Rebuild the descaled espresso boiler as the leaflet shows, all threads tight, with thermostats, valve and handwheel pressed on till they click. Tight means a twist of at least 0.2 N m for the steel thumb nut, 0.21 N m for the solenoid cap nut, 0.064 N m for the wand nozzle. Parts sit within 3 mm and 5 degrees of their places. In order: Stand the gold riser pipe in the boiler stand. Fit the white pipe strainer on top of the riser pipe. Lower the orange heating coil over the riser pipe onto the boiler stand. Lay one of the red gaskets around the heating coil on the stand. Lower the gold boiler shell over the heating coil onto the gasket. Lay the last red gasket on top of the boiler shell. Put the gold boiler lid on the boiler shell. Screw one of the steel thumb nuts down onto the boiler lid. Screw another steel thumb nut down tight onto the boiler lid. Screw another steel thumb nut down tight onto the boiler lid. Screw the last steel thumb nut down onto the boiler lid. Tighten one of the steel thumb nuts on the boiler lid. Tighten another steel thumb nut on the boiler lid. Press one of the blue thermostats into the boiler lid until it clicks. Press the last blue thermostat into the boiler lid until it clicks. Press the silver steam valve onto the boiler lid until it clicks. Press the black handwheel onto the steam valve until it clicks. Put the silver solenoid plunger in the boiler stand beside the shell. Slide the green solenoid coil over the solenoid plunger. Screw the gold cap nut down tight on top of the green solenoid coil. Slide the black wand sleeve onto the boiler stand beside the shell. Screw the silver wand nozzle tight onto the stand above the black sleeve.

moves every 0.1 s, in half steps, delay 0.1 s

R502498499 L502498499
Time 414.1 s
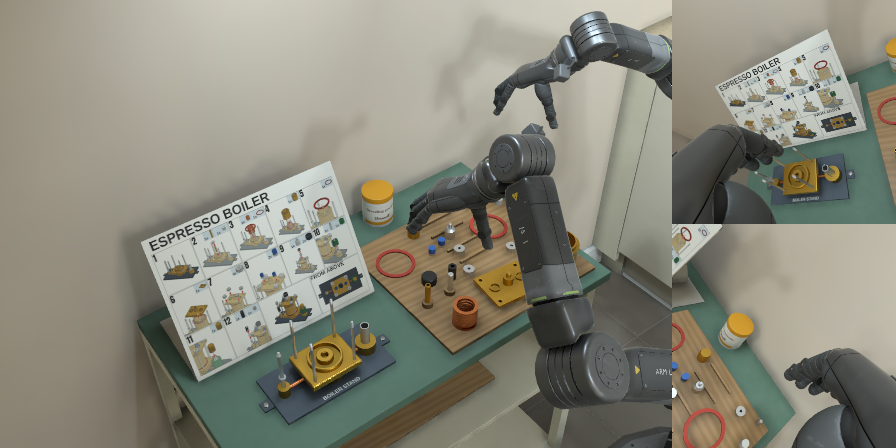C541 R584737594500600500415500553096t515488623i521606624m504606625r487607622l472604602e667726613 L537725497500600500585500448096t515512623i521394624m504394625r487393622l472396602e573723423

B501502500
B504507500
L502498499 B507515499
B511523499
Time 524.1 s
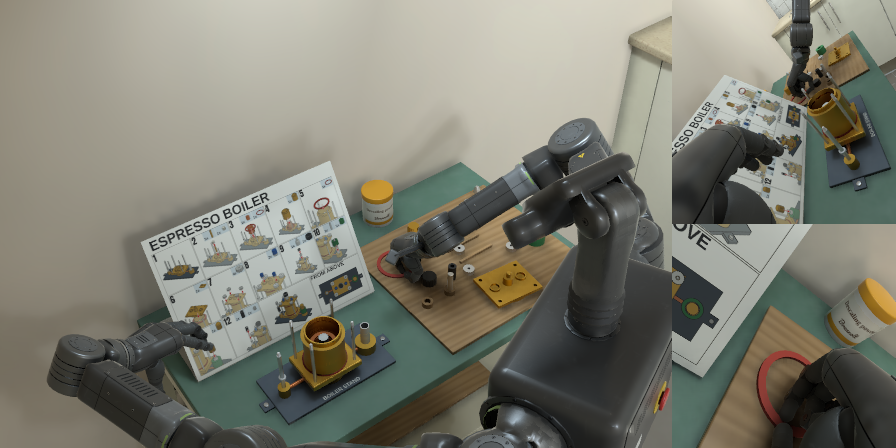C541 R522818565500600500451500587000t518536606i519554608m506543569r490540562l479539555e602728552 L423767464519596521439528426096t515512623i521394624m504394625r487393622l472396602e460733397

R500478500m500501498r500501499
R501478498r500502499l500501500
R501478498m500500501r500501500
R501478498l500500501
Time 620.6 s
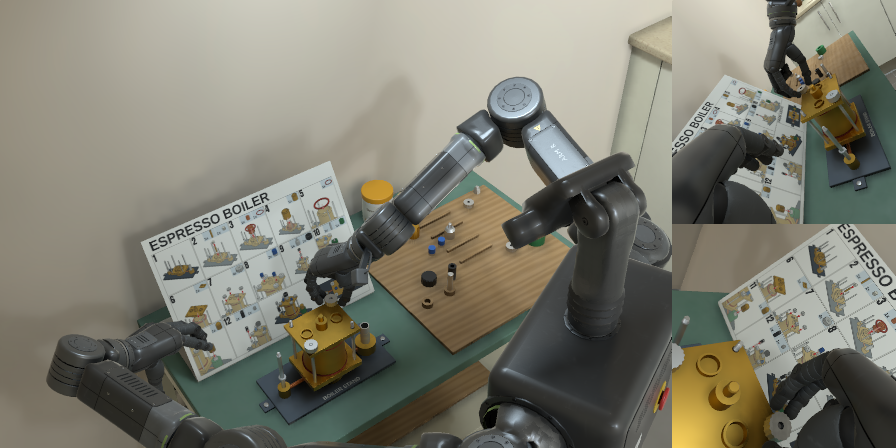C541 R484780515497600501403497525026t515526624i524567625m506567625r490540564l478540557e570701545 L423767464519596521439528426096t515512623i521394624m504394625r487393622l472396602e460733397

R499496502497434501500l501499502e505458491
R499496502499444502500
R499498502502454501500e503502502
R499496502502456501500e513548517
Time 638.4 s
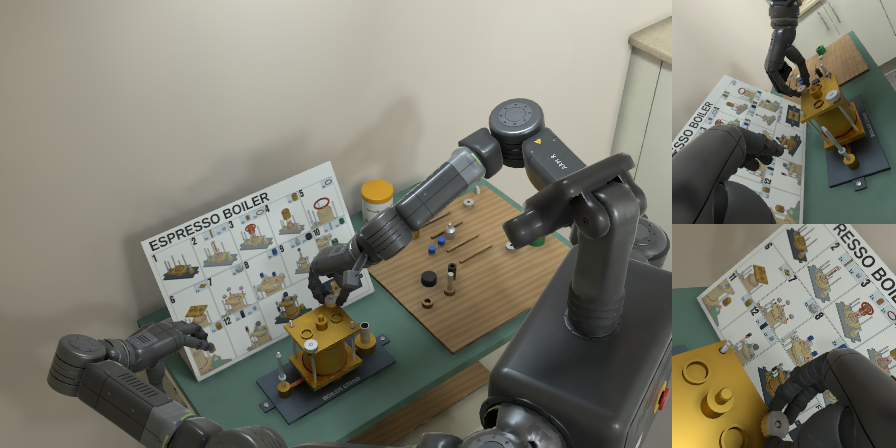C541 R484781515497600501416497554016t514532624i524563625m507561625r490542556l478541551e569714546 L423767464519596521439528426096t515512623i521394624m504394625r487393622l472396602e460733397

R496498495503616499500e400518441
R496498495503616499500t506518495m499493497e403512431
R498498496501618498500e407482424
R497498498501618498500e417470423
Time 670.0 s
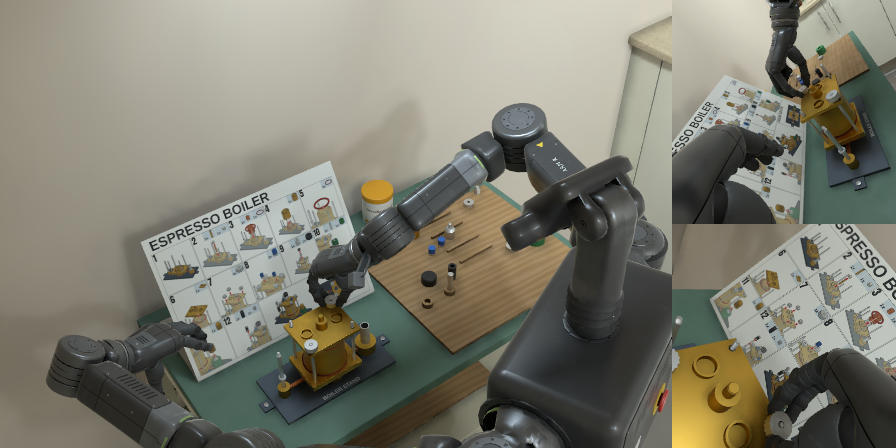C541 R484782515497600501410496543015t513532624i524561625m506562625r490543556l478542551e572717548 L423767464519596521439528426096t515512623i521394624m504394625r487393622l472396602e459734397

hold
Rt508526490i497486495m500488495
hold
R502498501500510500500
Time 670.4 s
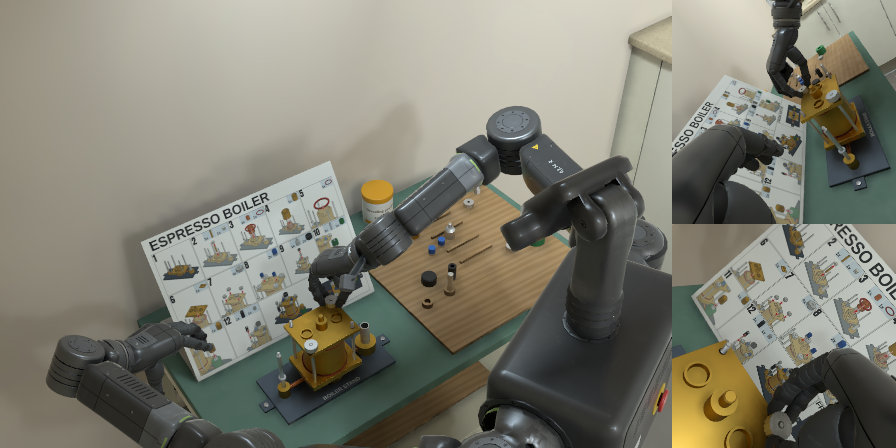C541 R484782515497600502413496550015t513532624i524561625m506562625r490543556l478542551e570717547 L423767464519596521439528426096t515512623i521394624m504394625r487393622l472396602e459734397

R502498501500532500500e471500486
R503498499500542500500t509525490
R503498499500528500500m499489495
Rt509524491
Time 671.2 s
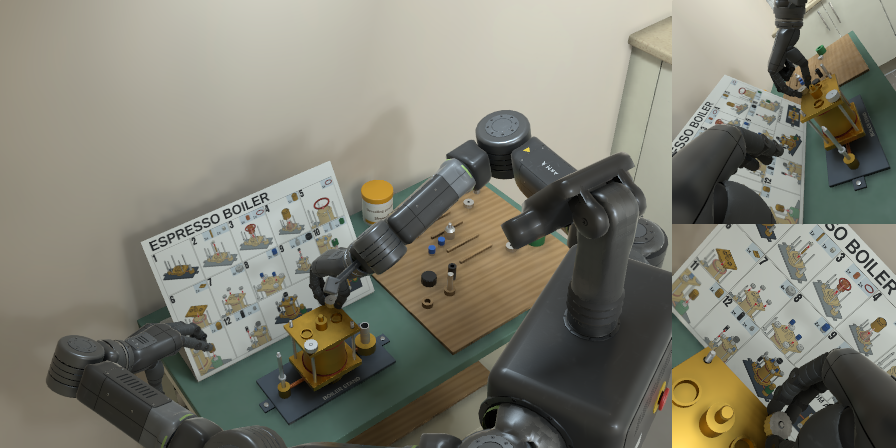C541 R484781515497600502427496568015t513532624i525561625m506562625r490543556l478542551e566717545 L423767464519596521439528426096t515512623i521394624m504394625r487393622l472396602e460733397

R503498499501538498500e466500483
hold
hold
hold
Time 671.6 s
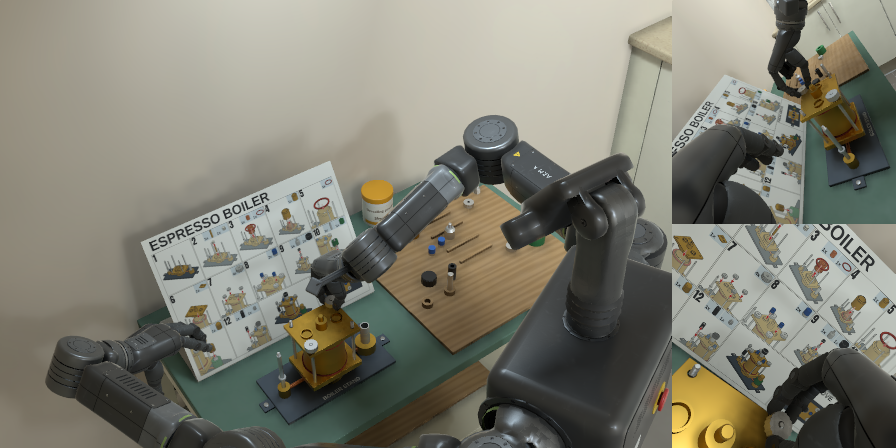C541 R484781515498600503442497582015t513532624i525561625m506562625r490543556l478542551e560718542 L422767464519596521439528426096t515512623i521394624m504394625r487393622l472396602e460733397

R504498500500500500500t505513496i498493498m500494498
R502498501500496500500t499500500i500499500m500499500
R503498502500484500500t500499500i500501500m500501500
R504498500500466500500t501499500i500502500m500502500
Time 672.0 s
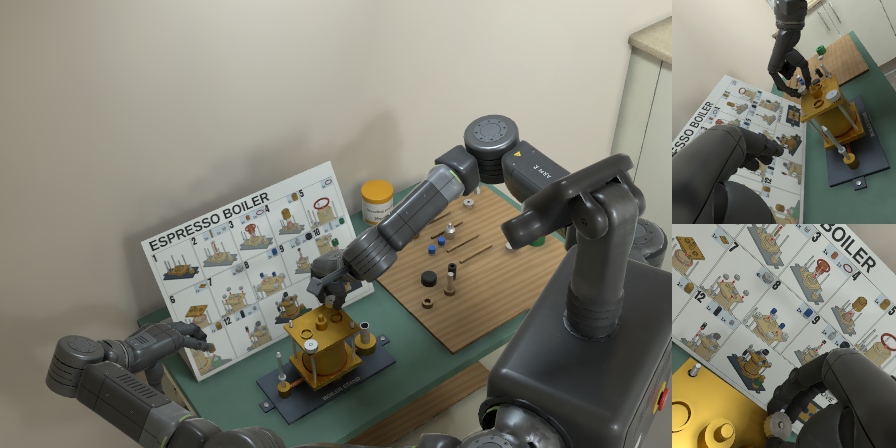C541 R484781515498600503440497580017t512531624i525561626m506563625r490543556l478542551e560718542 L422767464519596521439528426096t515512623i521394624m504394625r487393622l472396602e460733397

R504500500500432500500t501499500i500503500m500502500
R503500502500400500500t500498500i500502500m500503500e580490534
R503498502499396502500t500495500i499505500m500505500r500499504l500498502
R503498502499406502500t500494500l501498503e556470518
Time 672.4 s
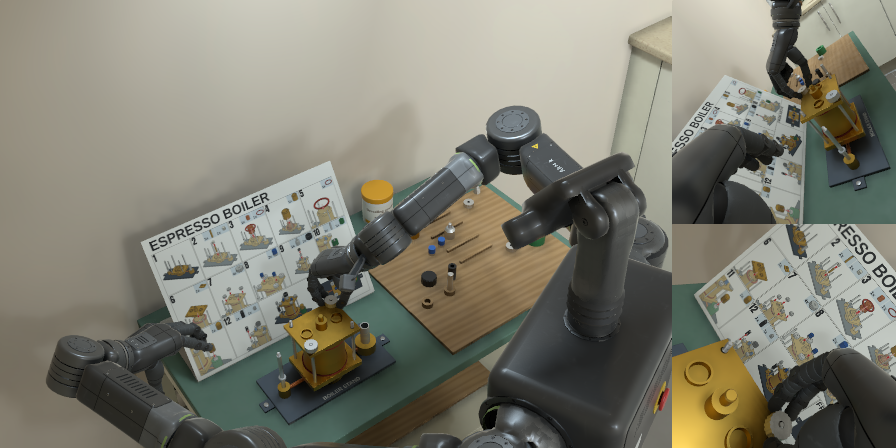C541 R484782515498600502408497540022t514529624i525565626m505566625r490543556l478542551e570717547 L423767464519596521439528426096t515512623i521394624m504394625r487393622l472396602e460733397

R502498501499416502500t501496501m501501500r500497504l501498506
R500498500499426502500t501499501r500499505
R500498500499434502500t501501500r500499505l500499503
R500496500500438500500r500500504l500500502
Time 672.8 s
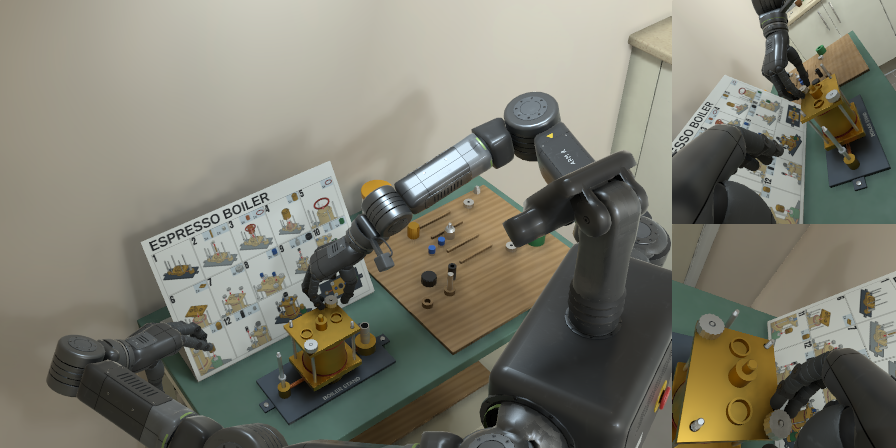C541 R484782515497600499401497484030t514524625i524568626m506569625r490540562l479539557e578712549 L423767464519596521439528426096t515512623i521394624m504394625r487393622l472396602e460732397

R500496500500442500500l500500502
R499496497499462502500r500500502
R502498497499484502500r500500501
hold
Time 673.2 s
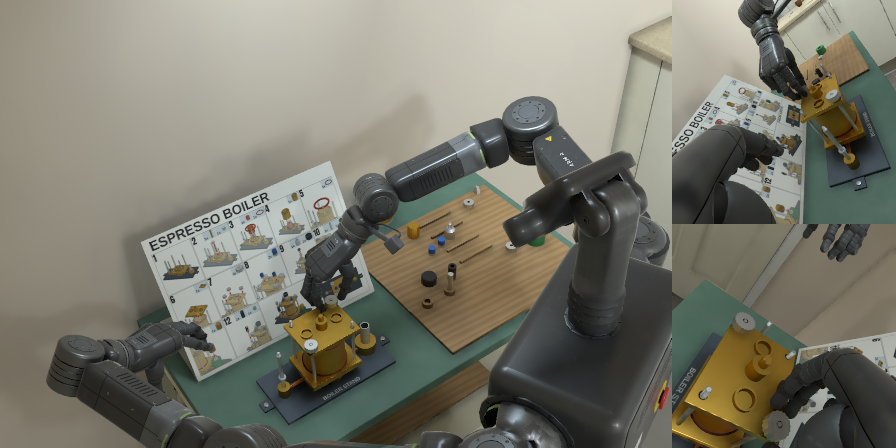C541 R484781515497600498412496453028t515525624i524569626m506568625r490540566l479539559e578714549 L423767464519596521439528426096t515512623i521394624m504394625r487393622l472396602e460732397

hold
hold
hold
R502498501t500502500i500496500m500497500
Rt500504500i500494500m500495500
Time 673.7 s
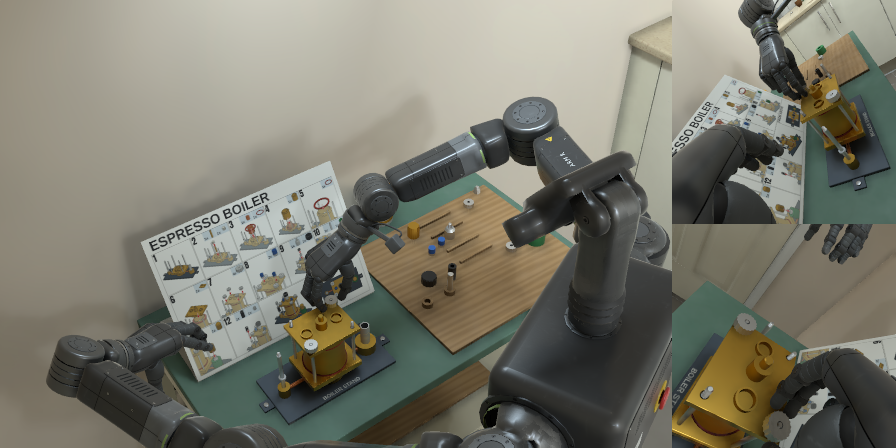C541 R484781515497600498412496453028t515525624i524568626m506568625r490540566l479539559e578714549 L423767464519596521439528426096t515512623i521394624m504394625r487393622l472396602e460732397

R502498501500502500500t500504500i500493500m500495500
R501498498500504500500t500504500i500494499m500495500
R501498498500508500500t500504500i500498499m500495500
R503498499500516500500t501507498i499494498m500496498
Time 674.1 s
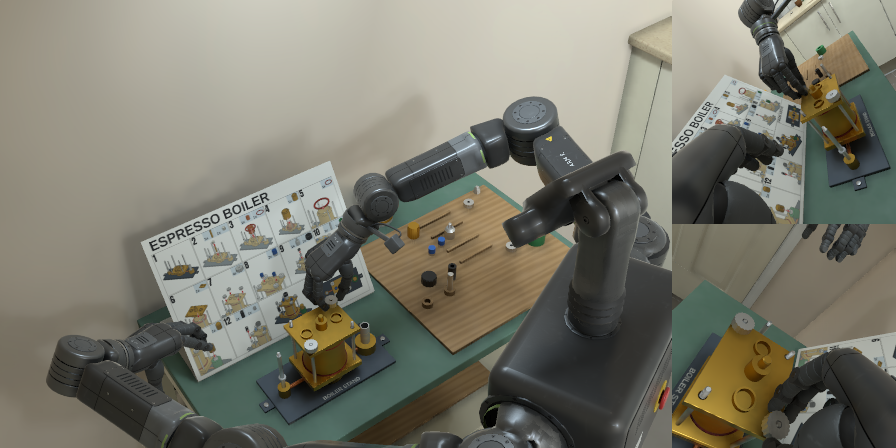C541 R484781515497600498411496455019t515529624i524563626m506563626r490540566l479539559e578714549 L423767464519596521439528426096t515512623i521394624m504394625r487393622l472396602e460732397

R503498499500532500500t503523492i497486496m499490495r500500498l500500498
R504498498500548500500t504531487i497482494m499486493r500500497l501500497e502496501
R504498498500548500500t505528488r500500497
Rt508530487i497482493m499484492r500500497l501501497
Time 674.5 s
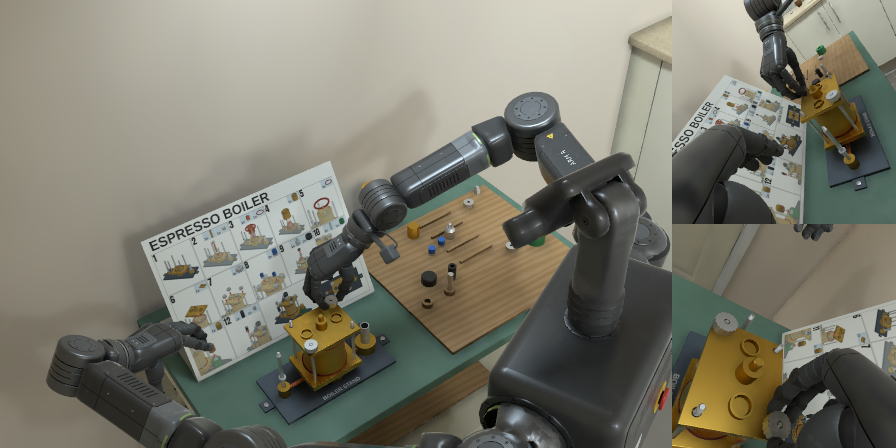C541 R484782515497600499403497478015t511532623i525561626m506562625r490540564l479539557e579712550 L423768464519596521439528426096t515512623i521394624m504394625r487393622l472396602e460733397

R503496499500510500500t510531486m499483492r500500497
Rt511532485i495482492m499483491r500500497l500500498
R501496498t511528488i494483493m499485493r500500497l500500498
R501496498500502500500t511524490i495485494m499487494l500500498
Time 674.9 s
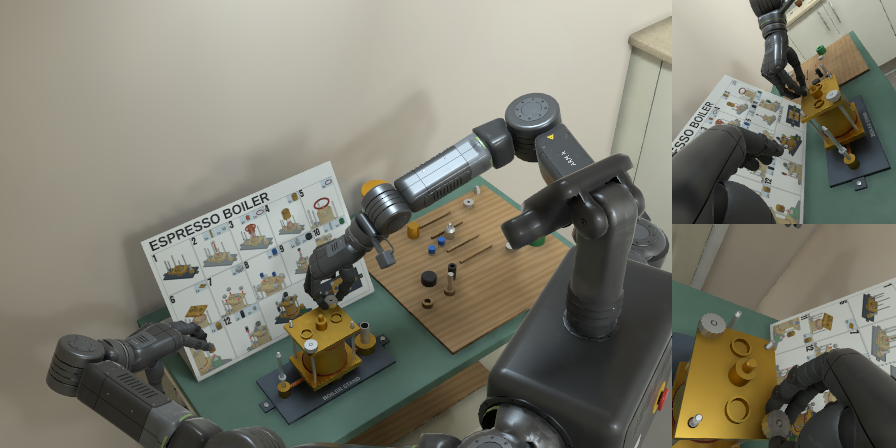C541 R484782516497600499401497486013t511533623i526561626m506561625r490540560l479540554e579713550 L423767464519596521439528426096t515512623i521394624m504394625r487393622l472396602e460733397

R501496498502516501500t511522492m499489495r500501497l500501498
R501496498502528501500t511521492i497486495m500490495
R501496498500524500500t512520493l500501499
R501496498500512500500t512520493i496487495m500491496r499501499l500501499
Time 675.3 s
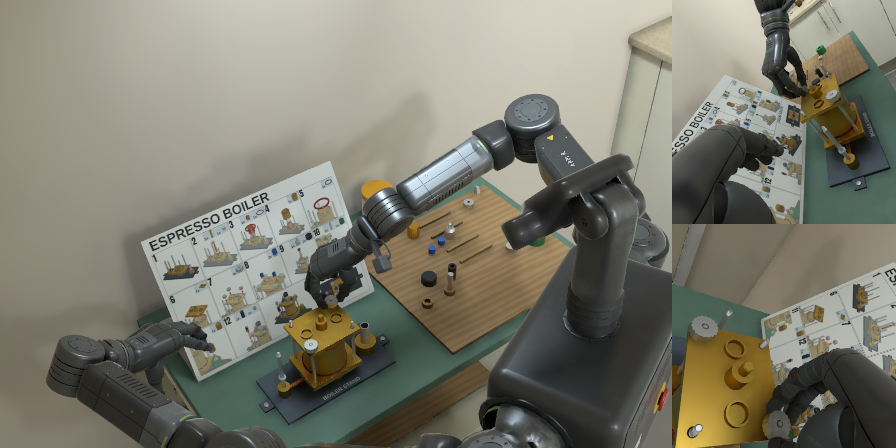C541 R484782515496600500400496497014t511532623i526561626m506561625r490541557l478541552e579713550 L423767464519596521439528426096t515512623i521394624m504394625r487393622l472396602e460733397

hold
Rr500501499
Rt508524491i496486495m500488495r500502499
R502496501500508500500t508527489i496484494m500487494
R502496501500524500500
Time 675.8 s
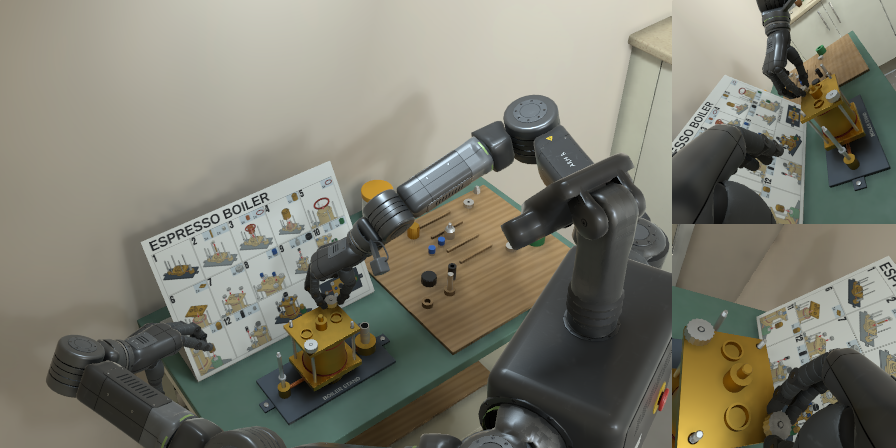C541 R484782515496600500400496500015t515532624i525561625m505561625r490542556l478542551e578713550 L423767464519596521439528426096t515512623i521394624m504394625r487393622l472396602e460733397

R502496501500530500500
R502496501500520500500
Rt509526489i496485494
hold
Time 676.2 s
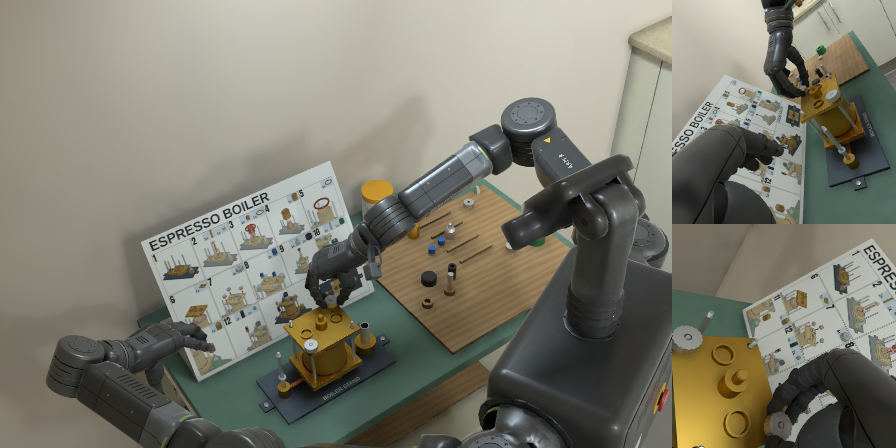C541 R484782515497600500401497514014t514532623i525560625m506562625r490543556l478542551e577714549 L422767464519596521439528426096t515512623i521394624m504394625r487393622l472396602e460733397

Rt510525490
R501496503502504501500
R502498501502516501500
R502498501500530500500
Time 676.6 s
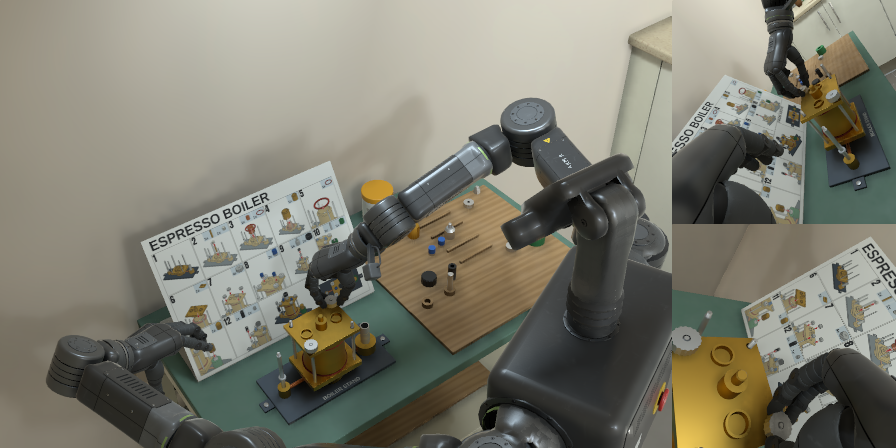C541 R484782515497600500401497515015t514532624i524560625m506562625r490543556l478542551e577715549 L423767464519596521439528426096t515512623i521394624m504394625r487393622l472396602e460733397

R501496503500526500500
Rt510524490i497486494m500487494
R502496504i497487495
hold
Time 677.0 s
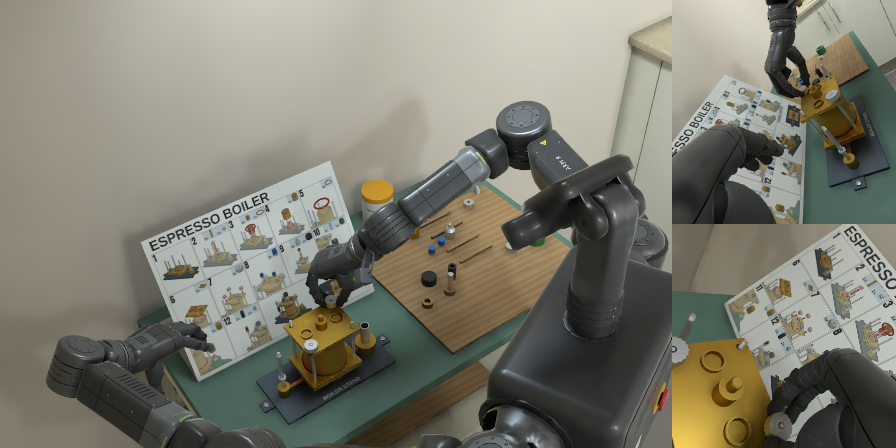C541 R484782515497600501404496528015t514532624i524560625m506562625r490543556l478542551e575716549 L423767464519596521439528426096t515512623i521394624m504394625r487393622l472396602e460733397

Rt510526490i496487495
R503496502500512500500
R503498502500534500500
R503498502500540500500
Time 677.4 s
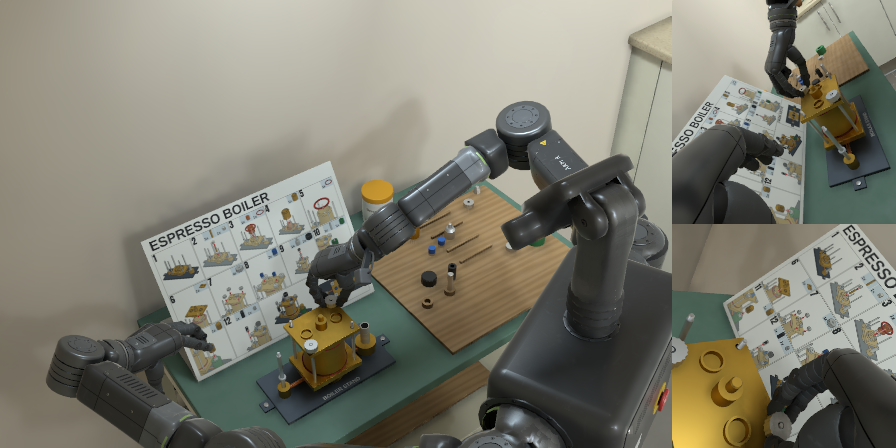C541 R484781515497600501405497531015t514532623i524560625m506562625r490543556l478542551e575716549 L423767464519596521439528426096t515512623i521394624m504394625r487393622l472396602e460733397

R503496502500526500500
hold
Rt512525490
hold
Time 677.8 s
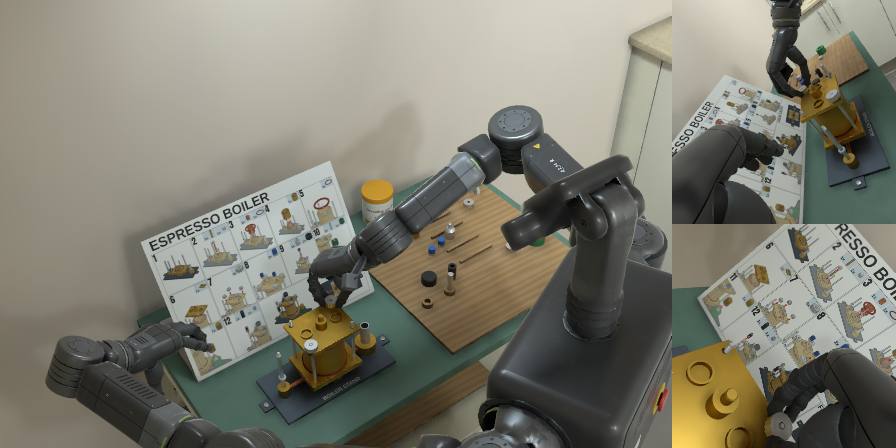C541 R484781515497600501412497547015t513532623i524560625m506562625r490543556l478542551e571717548 L422767464519596521439528426096t515512623i521394624m504394625r487393622l472396602e460733397

Rt510521493i497489496m499488495
Rt504508498i499496499m500495498
R502498504501500498500t500499500i500501500m500501500
R502498504501488498500t500499500i500501500
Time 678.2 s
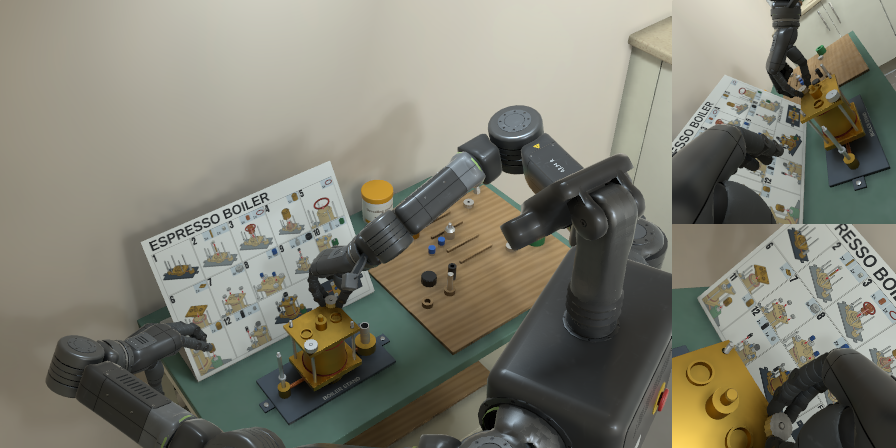C541 R484781515497600501412497547016t513531624i525560625m506563625r490543556l478542551e571717548 L422767464519596521439528426096t515512623i521394624m504394625r487393622l472396602e460733397

R502498504500472500500t501499500i500502500m500502500
R505498503500452500500t501499500i499502500m500502500e531488511
R505500503500434500500t500496500i499506500m500505500r500499501l500500501
R503500502500426500500t501496500i499506499m500503500r500498504
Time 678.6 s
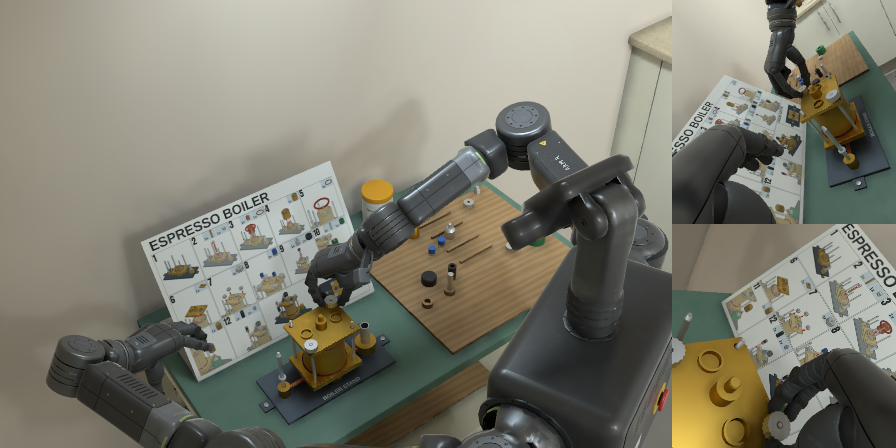C541 R484781515497600501403497524021t513529624i525564626m506565625r490543556l478542551e575716549 L423767464519596521439528426096t515512623i521394624m504394625r487393622l472396602e460733397

R502498501499426502500i499506499m500502500r500499503l501498505e519474504
R500496500499452502500i500502500r500499506l500499503
R500494500499480502500l501498505
Rt501500501l501499504
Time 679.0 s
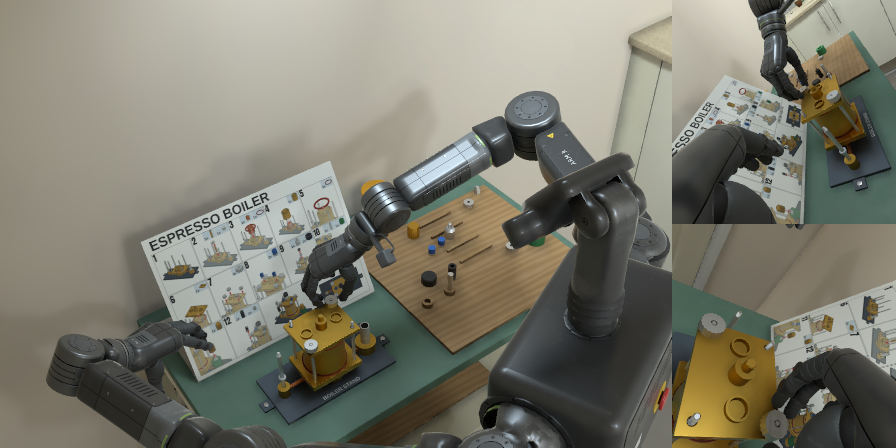C541 R484781516497600499402497483029t514525624i524570625m506568625r490541561l478540555e579711550 L423767464519596521439528426096t515512623i521394624m504394625r487393622l472396602e460733397

Ri500499500r500500502l501499504
Rr500500502l500500502
Rt500505500i500495500m500495500r500499503
R501498498t500506500
R499498497500502500500t500506500i500495500m500495500
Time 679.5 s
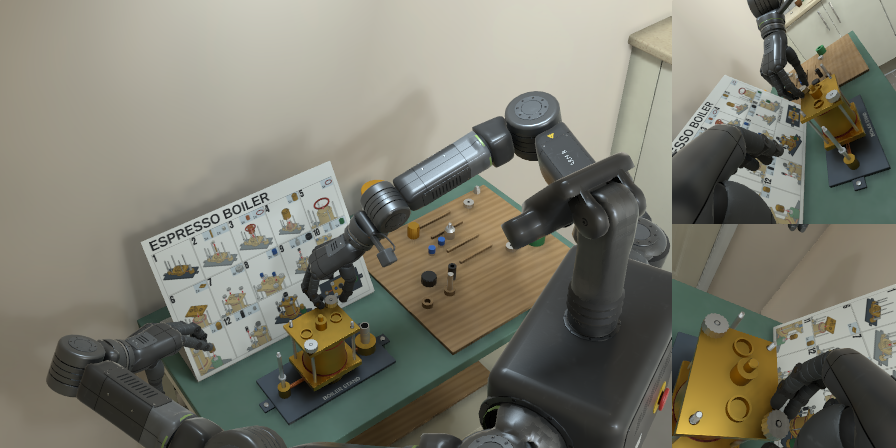C541 R484781516497600499402497482027t515526625i524568625m506567625r490541565l479539559e579712550 L423767464519596521439528426096t515512623i521394624m504394625r487393622l472396602e460733397

Rt500505500i500495500m500495500
R502498497502506501500t500502499i500499500m500499500
R502498497502510501500t502518494i499493498m500493497r500501498l500500499
R504500498500524500500t504533486i497486494m499486493r500500497l501500497
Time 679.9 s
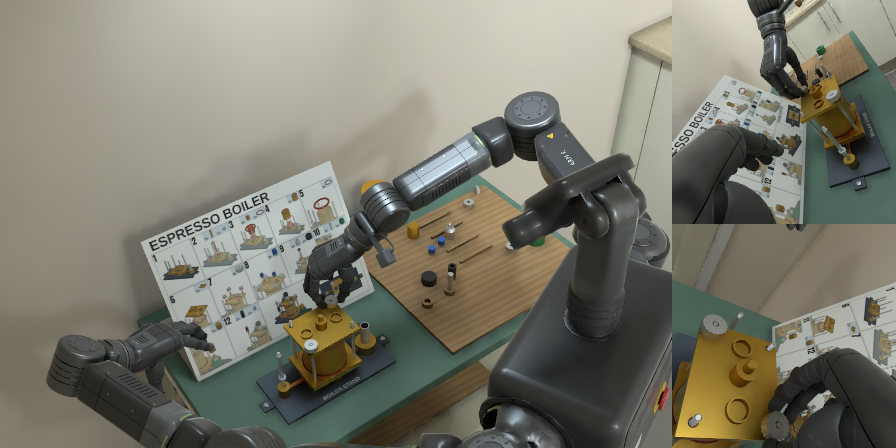C541 R484781515497600499401497484019t514529625i524563626m506562626r490540566l479539559e579712550 L423767464519596521439528426096t515512623i521394624m504394625r487393622l472396602e460733397

R502500497498550499500t506538482i497482493m499483491r500500497e489524499
R501498498500556500500t507535483r500500497l501501497
R501496498502536501500t510535484m499482491r500500497
Rt512533485r500500497l500500498
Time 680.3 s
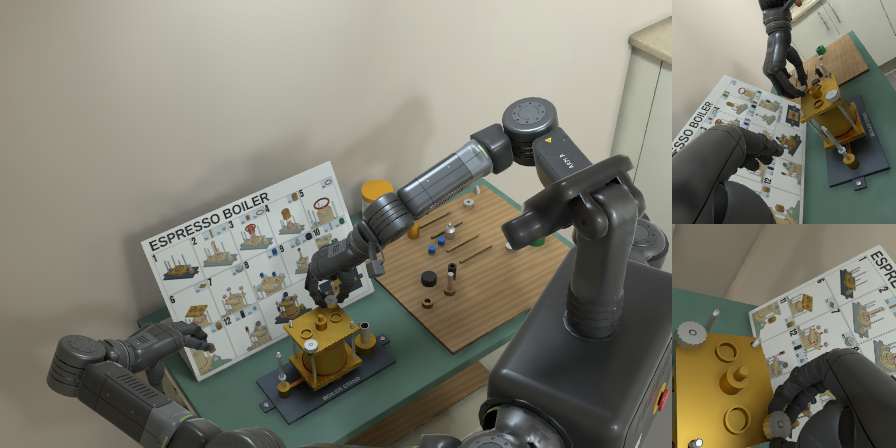C541 R484782515497600500401497512014t509533623i524561625m506562625r490540563l479539556e577715549 L423768464519596521439528426096t515512623i521394624m504394625r487393622l472396602e459734397

Rt512531486i496485494m500485492r500500497l500500498
Rt513529488i496486495m501487494l500500498
R501496498500502500500t513526490i497488496m500489495r500501497l500501498
R501496498500514500500t512525491m499489495l500501498
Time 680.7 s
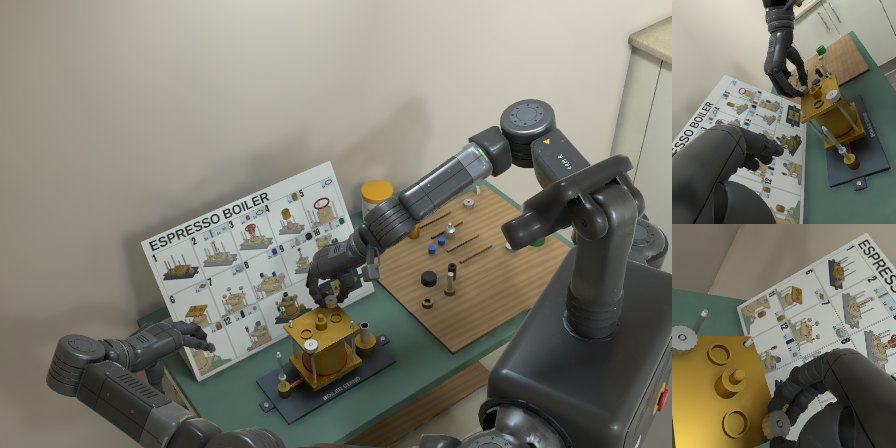C541 R484782515497600501402496517013t510533623i524562625m506560624r490540559l479540554e577715549 L423767464519596521439528426096t515512623i521394624m504394625r487393622l472396602e459733397

R499496497500528500500t512523492i497488496m500490496
R499496497500526500500t513522492i497489496m500491496r499501499l500501499
Rt514521492l500501499
Rt514521493i497490497m500492496r500501499
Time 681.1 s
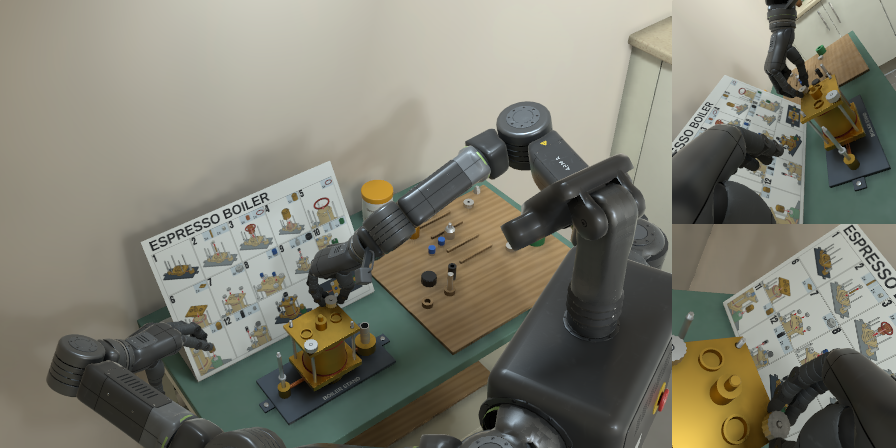C541 R484781515497600501405497530014t509532624i525562625m506561625r490541557l478541552e575716549 L423767464519596521439528426096t515512623i521394624m504394625r487393622l472396602e459733397

Rt514521493r500501499
Rt514522492i497489496m500491496
R500498500500508500500r500501499
R500498500500524500500t508524491i497488496m500489495
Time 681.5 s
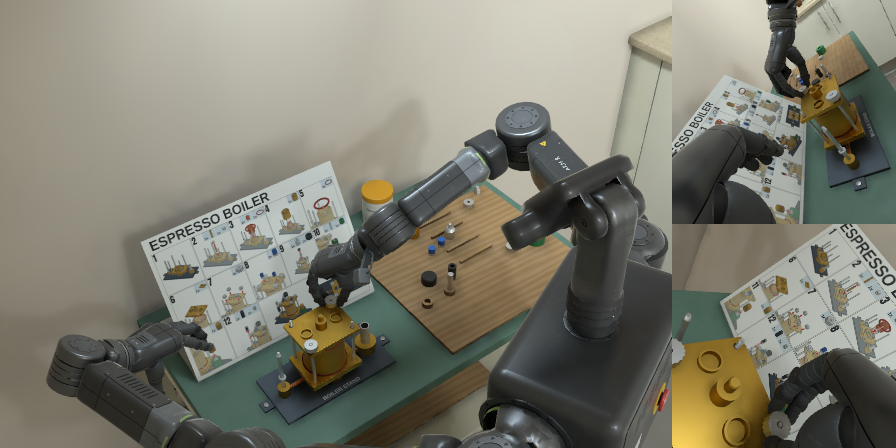C541 R484781515497600501405497531015t515532624i524562625m506561625r490542556l478542551e575716549 L423767464519596521439528426096t515512623i521394624m504394625r487393622l472396602e459733397

R500498500500530500500t508527489i497487495m500488494
Rt508528489m500487494
hold
hold
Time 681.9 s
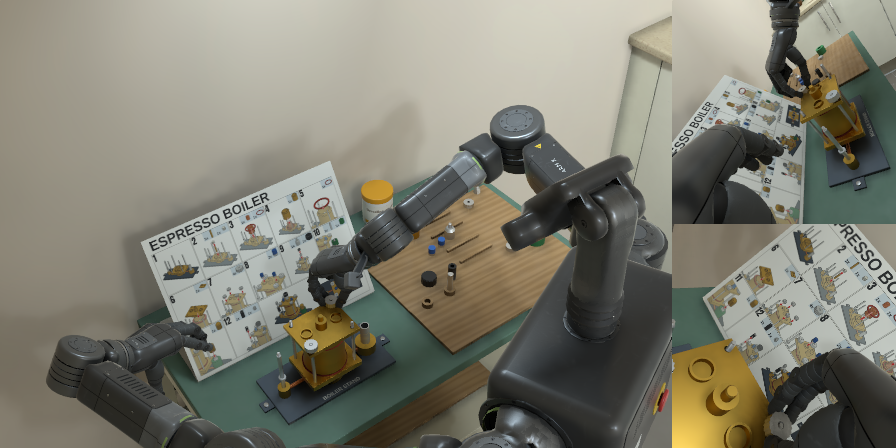C541 R484781515497600501410497544015t514532624i524561625m506562625r490543556l478542551e572717548 L423767464519596521439528426096t515512623i521394624m504394625r487393622l472396602e459733397

R502498501502518501500t510528489
R502498501502532501500
R502498501500528500500
Rt510526490i497488496m499487494
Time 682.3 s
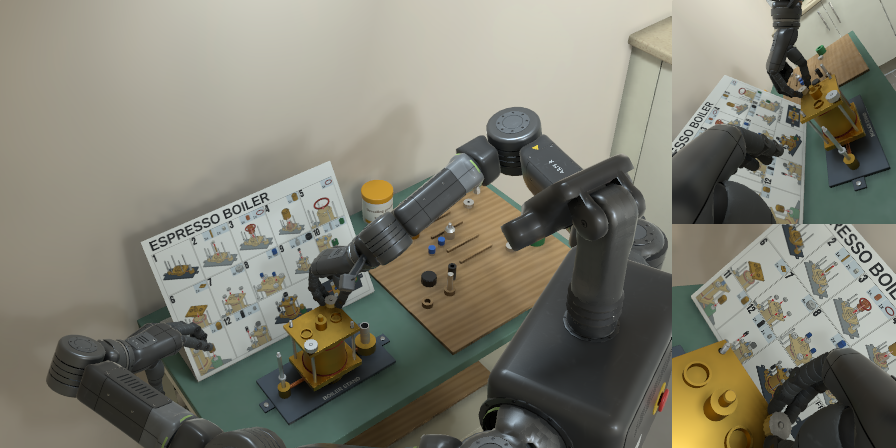C541 R484781515497600502415496553015t514532624i524561625m506562625r490543556l478542551e570718547 L423767464519596521439528426096t515512623i521394624m504394625r487393622l472396602e459733397

hold
hold
R502498501500522500500
R502498501500540500500m500488494e464502482
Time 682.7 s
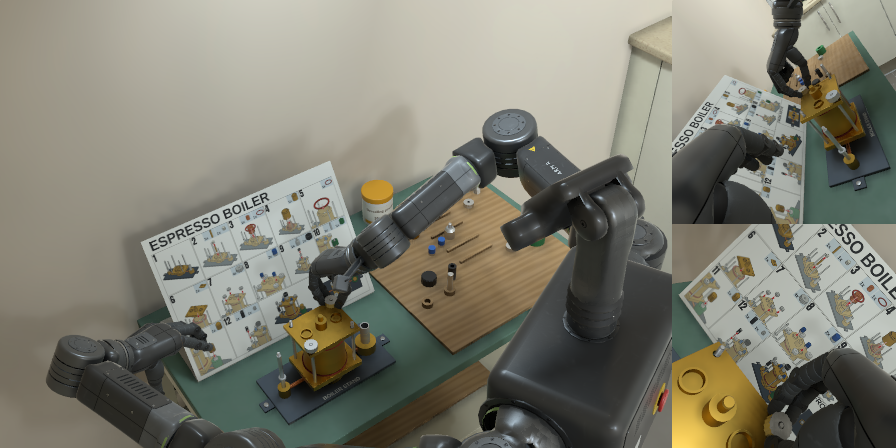C541 R484781515497600502418497557015t514532624i524561625m505562625r490543556l478542551e569718546 L423767464519596521439528426096t515512623i521394624m504394625r487393622l472396602e459733397

R502498501502534501500t511525490
R503498502502516501500i497490496
hold
hold
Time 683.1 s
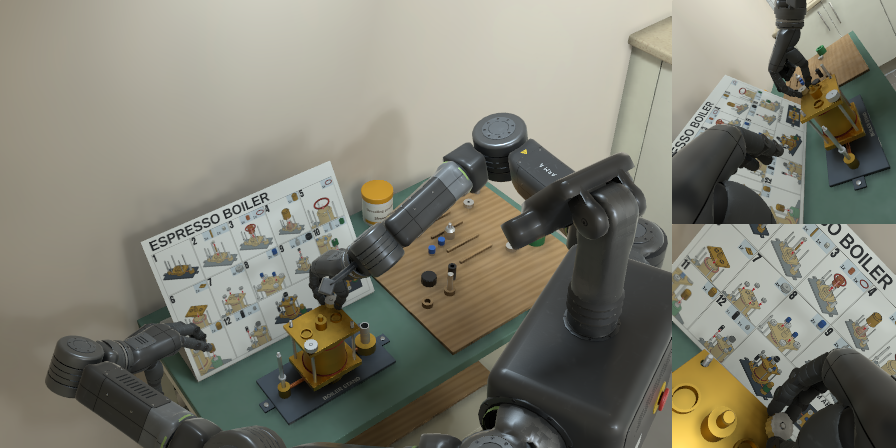C541 R483781514497600502430496571015t512532624i524560625m505563625r490543556l478542551e564718544 L422767463519596521439528426096t515512623i521394624m504394625r487393622l472396602e460733397

Rt514526490i497489496m500485494
R503498502501500498500t507513496i498494498m500492497
R502498501501494498500t499500500i500500501m500500501
R501498498500492500500t500499500i500501500m500501500
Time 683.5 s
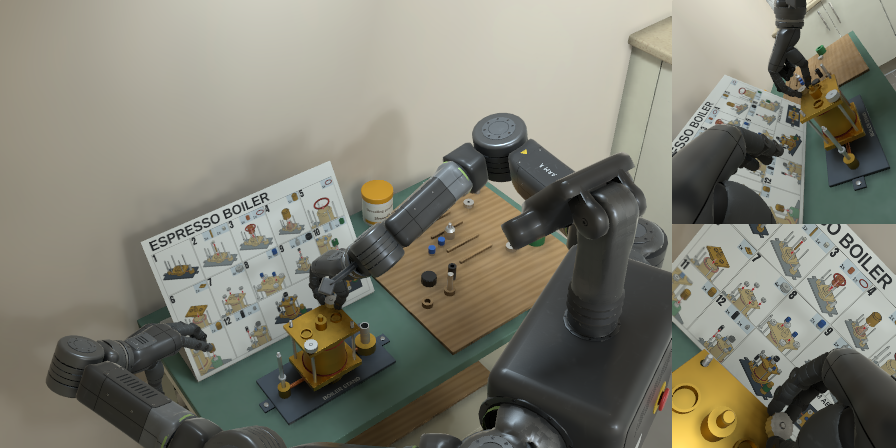C541 R484781514497600502430496571015t512532624i524560625m505563625r490543556l478542551e564718544 L422767464519596521439528426096t515512623i521394624m504394625r487393622l472396602e460733397

Rt501499500i500502500m500502500
Rt501499499i500503499m500502499
Rt501498500i500503500m500503500
Rt502494500i500507500m500505500r500500503l500499503
